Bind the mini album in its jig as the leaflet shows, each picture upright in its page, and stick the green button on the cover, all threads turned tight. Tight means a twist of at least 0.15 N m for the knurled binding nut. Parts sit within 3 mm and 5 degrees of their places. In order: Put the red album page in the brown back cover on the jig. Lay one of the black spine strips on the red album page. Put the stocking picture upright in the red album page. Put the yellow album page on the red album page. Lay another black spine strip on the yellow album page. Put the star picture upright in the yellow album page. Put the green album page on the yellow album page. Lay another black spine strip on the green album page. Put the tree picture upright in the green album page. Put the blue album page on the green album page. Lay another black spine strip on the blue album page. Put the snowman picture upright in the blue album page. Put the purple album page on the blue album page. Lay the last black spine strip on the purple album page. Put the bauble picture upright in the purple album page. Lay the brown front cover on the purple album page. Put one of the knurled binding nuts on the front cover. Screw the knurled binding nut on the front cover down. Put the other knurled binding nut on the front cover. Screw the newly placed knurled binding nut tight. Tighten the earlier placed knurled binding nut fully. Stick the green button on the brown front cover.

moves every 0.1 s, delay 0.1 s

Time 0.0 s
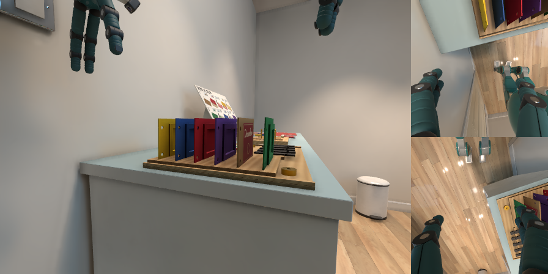C505 R551470298500600500424500565126t500425646i512574647m488574647e591425236 L454473332500600501576500435126t500575645i512426647m488426647e518429296 E541505

hold
R500496500e503506504 L500497500e501503505
R499488499e506512510 L499489499e501505511
R499480499501500499500e504509511 L499481499501500499500e499501513
R500474499e500504511 L499475499e497496511
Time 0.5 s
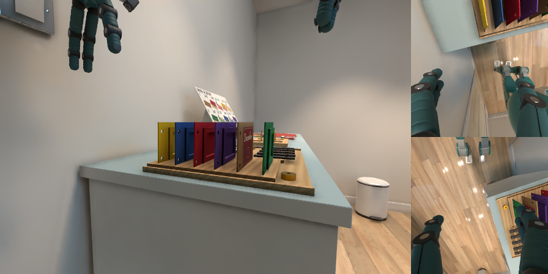C504 R547462300501600500425500566126t500425646i512574647m488574647e588425241 L450465335501600502575501434126t500575645i512426647m488426647e514427302 E541505

R500472499e496499509 L499473499e496492508
R499475500e494495506 L500476499e496490505
R500480500e493493504 L500480500e496490503
R501485501e494495503 L501484501e495493501
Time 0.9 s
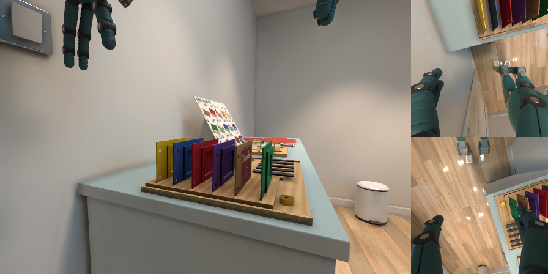C505 R551463292501600501425500566126t500425646i512574647m488574647e591436237 L455467328501600502575501434126t500575645i512426647m488426647e518436297 E541505

R502493502e495498501 L501491501499500500500e497499501
R502502502499500501500 L502499502499500501500e499506502
Le500506502
R500504501499500500500
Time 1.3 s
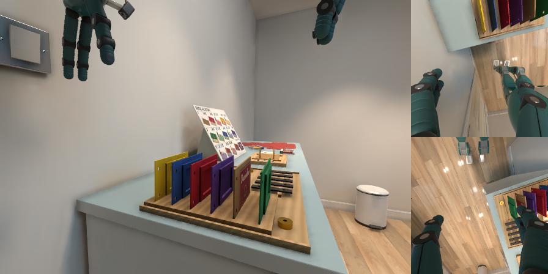C504 R547476296500600500424500566126t500425646i512574647m488574647e585449240 L450478331500600501576501435126t500575645i512426647m488426647e512449300 E541505

R499497500
L499499499
hold
B501498502
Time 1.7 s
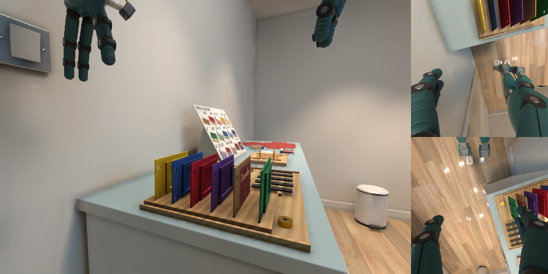C504 R547475297500600499424501565126t500425646i512574647m488574647e585449241 L450477331500600501576501435126t500575645i512426647m488426647e512450301 E541505

B502496505
B503494508
B503492510
B504489513
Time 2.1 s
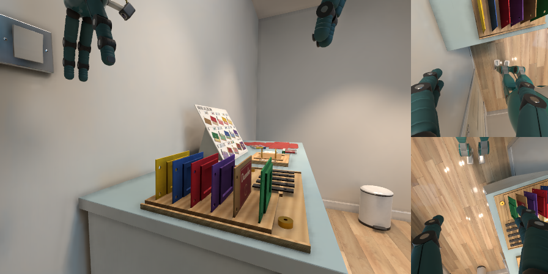C504 R547475297500600499424501565126t500425646i512574647m488574647e586449241 L450477330500600501576501435126t500575645i512426647m488426647e512450301 E541505

B506486516
B507484519
B508482521
B509481523
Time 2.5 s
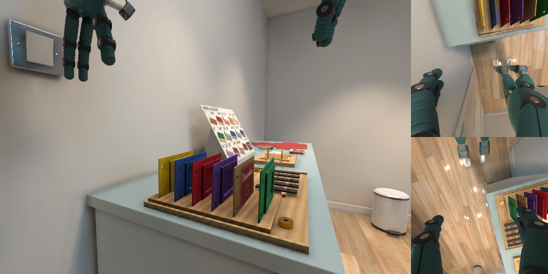C504 R546470299500600499423501564126t500425646i512574647m488574647e586443244 L449472331500600501577501436126t500575645i512426647m488426647e511444303 E541505

B510479526
B511476529
B512474531
B512473533
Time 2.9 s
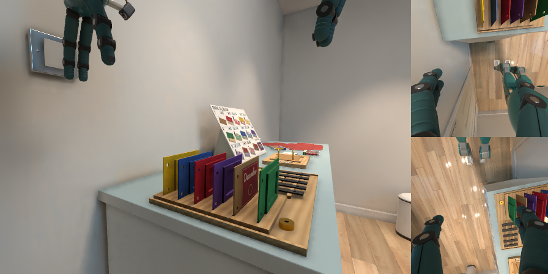C505 R550474294500600499424501564126t500425646i512574647m488574647e589448239 L452477327500600501576501436126t500575645i512426647m488426647e515449298 E541505

B513471535
B514470537
B515468539
R501500500 B516467540
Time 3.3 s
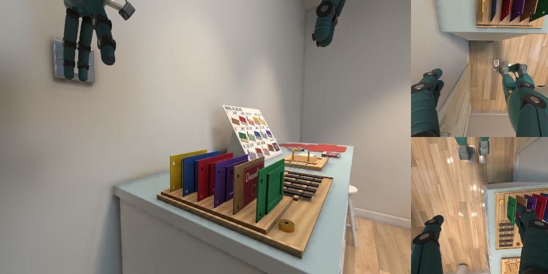C505 R550475299500600499422501563126t500425646i512574647m488574647e591449245 L452478330500600501578501437126t500575645i512426647m488426647e515450302 E541505

B516466542
B517465543
B517463544
B517462545
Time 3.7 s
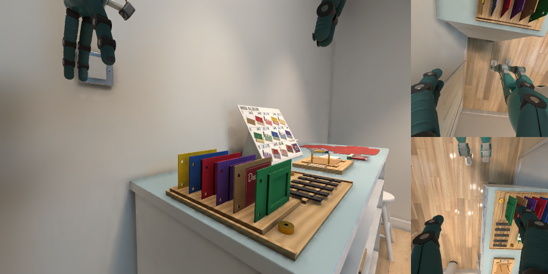C504 R549473297500600499422501563126t500425646i512574647m488574647e589447243 L451476328500600501578501437126t500575645i512426647m488426647e514448301 E541505

B518462546
B519462547
B519462547
B518461548
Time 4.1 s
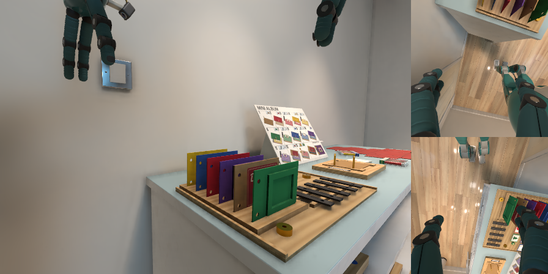C505 R552472296500600499422501562126t500425646i512574647m488574647e593445242 L454474325500600501579501438126t500575645i512426647m488426647e517446298 E541505

B518461548
B519461548
B519461547
B518461547
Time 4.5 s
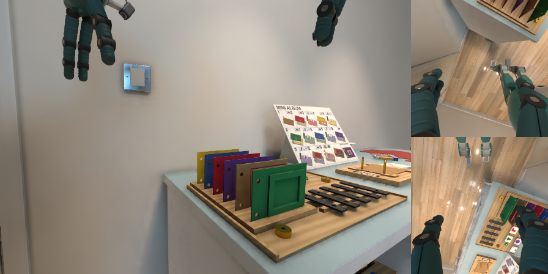C505 R550474297500600500422501563126t500425646i512574647m488574647e590448243 L452477328500600501578501437126t500575645i512426647m488426647e515449301 E541505

B518462546
B518463546
B518463545
B517464544
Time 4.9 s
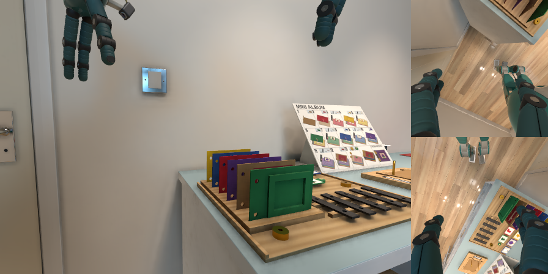C505 R551478300500600499422501562126t500425646i512574647m488574647e592452246 L453481330500600501578501438126t500575645i512426647m488426647e516453303 E541505

B516465543
B516466541
B515467540
B515469538
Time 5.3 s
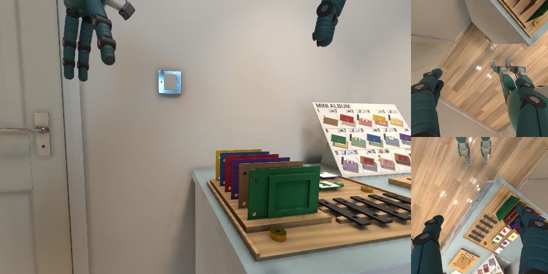C505 R547473298500600500423501563126t500425646i512574647m488574647e587447244 L449476330500600501577501437126t500575645i512426647m488426647e512448302 E541505

B514470536
B513472534
B512473533
B511475530
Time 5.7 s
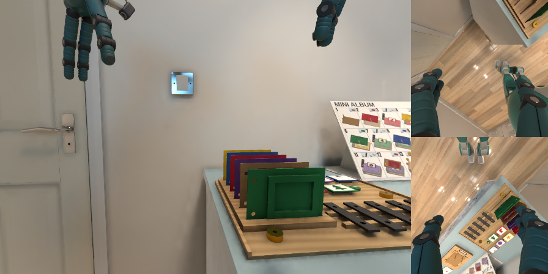C505 R548474296500600499423501564126t500425646i512574647m488574647e587448241 L450476328500600501577501436126t500575645i512426647m488426647e513449299 E541505

B510477528
B510479525
B509481523
B508483521
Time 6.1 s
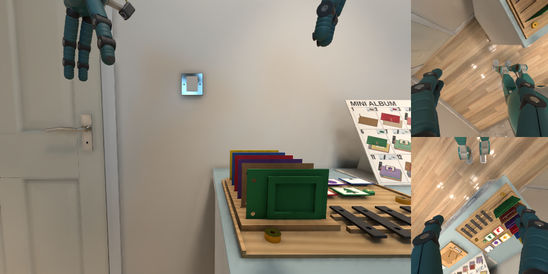C504 R549472296500600500423501564126t500425646i512574647m488574647e588445241 L451474328500600501577501436126t500575645i512426647m488426647e514446300 E541505

B506485518
B505488515
B504490512
B504492509
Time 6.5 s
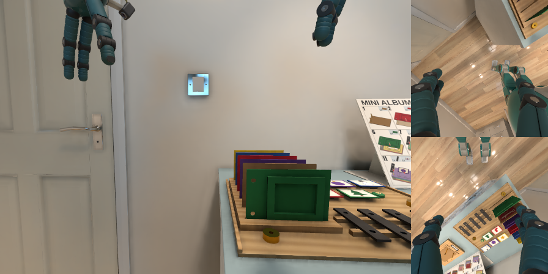C504 R547473297500600500424501565126t500425646i512574647m488574647e586446242 L450475330500600501576501436126t500575645i512426647m488426647e512447301 E541505

B503494507
hold
B500499501
B501498501
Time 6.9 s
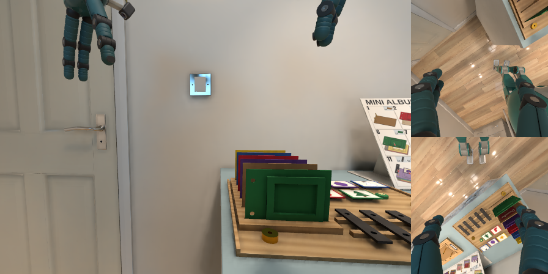C504 R547478295500600500424501565126t500425646i512574647m488574647e586451239 L450480329500600501576501435126t500575645i512426647m488426647e513452299 E541505

B503495502
B505492504
B507489505
B509486506
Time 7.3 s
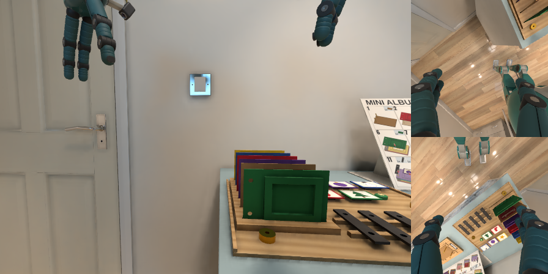C504 R548478295500600500424501565126t500425646i512574647m488574647e586451239 L451480329500600501576501435126t500575645i512426647m488426647e513452299 E541505

B511483507
B513481508
B514479509
B516477511
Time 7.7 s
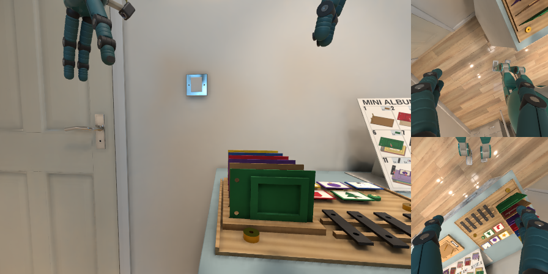C505 R546477294500600500424501565126t500425646i512574647m488574647e584451239 L448480328500600501576501435126t500575645i512426647m488426647e511452299 E541505

B517474512
B518472512
B520470513
B521468514
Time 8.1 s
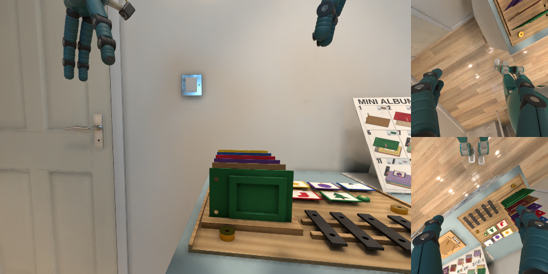C504 R553478298500600500424501565126t500425646i512574647m488574647e592452243 L456480332500600501576501435126t500575645i512426647m488426647e518453303 E541505

B522467515
B523466515
B524464516
B525463516
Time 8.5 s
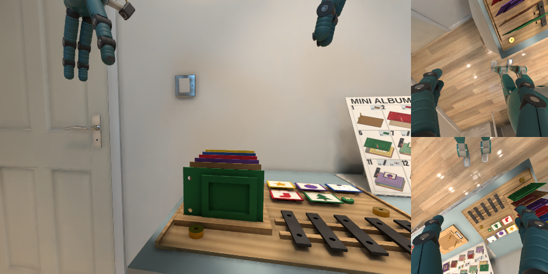C504 R552473296500600500423501564126t500425646i512574647m488574647e591447241 L454476328500600501577501436126t500575645i512426647m488426647e517448300 E541505

B525462517
B525461517
B526461517
B526461517
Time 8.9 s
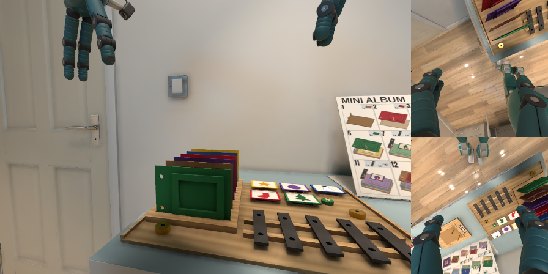C504 R552474295500600500424501565126t500425646i512574647m488574647e591448240 L455476328500600501576501435126t500575645i512426647m488426647e517449299 E541505

B526461517
B526462517
B526462517
B525463517
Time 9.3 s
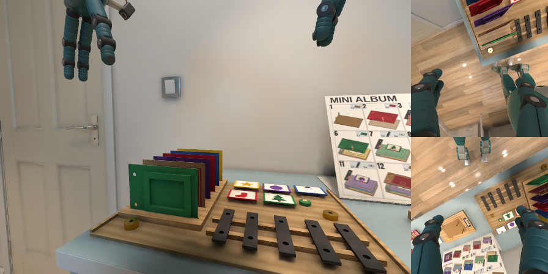C504 R555472296500600500424501565126t500425646i512574647m488574647e594446241 L458474330500600501576501435126t500575645i512426647m488426647e520447301 E541505

B524463517
B524464516
B523466515
B522467514
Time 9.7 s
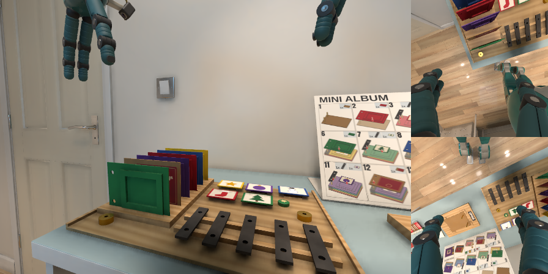C503 R551473299500600500423500563126t500425646i512574647m488574647e590447244 L453475330500600501577501437126t500575645i512426647m488426647e516448302 E541505

B521469514
B519471513
B518473512
B517474511
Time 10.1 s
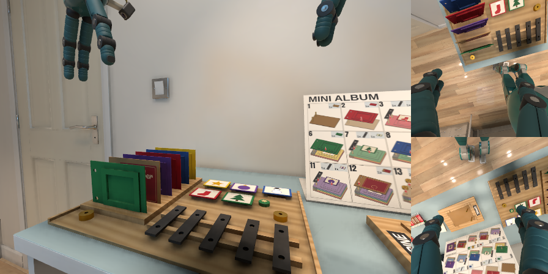C505 R550474297500600500424501565126t500425646i512574647m488574647e587448242 L453476331500600501576501435126t500575645i512426647m488426647e514449301 E541505

B515476510
B513479509
B512482508
B511485507
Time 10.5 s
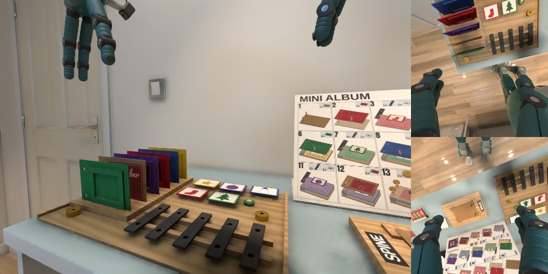C504 R551472294500600500424500565126t500425646i512574647m488574647e590446239 L454475327500600501576501435126t500575645i512426647m488426647e516447298 E541505

B509487506
B506490505
B504493503
B503496502
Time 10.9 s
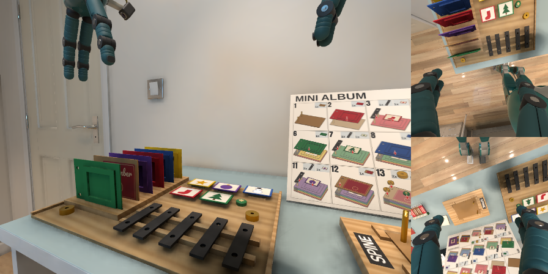C505 R550474295500600500425500566126t500425646i512574647m488574647e587448239 L453477329500600501575501434126t500575645i512426647m488426647e514449299 E541505

hold
hold
hold
hold
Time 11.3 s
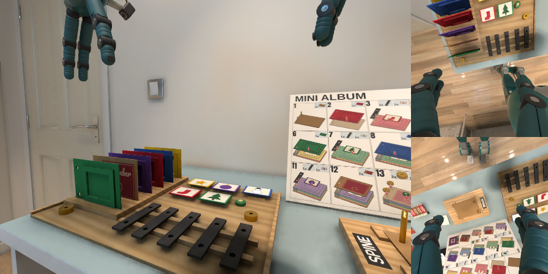C505 R549474296500600500425501566126t500425646i512574647m488574647e587448240 L452476330500600501576501434126t500575645i512426647m488426647e514449300 E541505

hold
hold
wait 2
E498503
E487520
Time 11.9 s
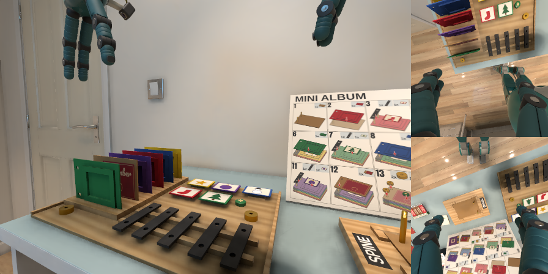C505 R549474296500600500425501566126t500425646i512574647m488574647e587448240 L452476330500600501576501434126t500575645i512426647m488426647e514449300 E541505

E471544
E458563
E460561
E473540
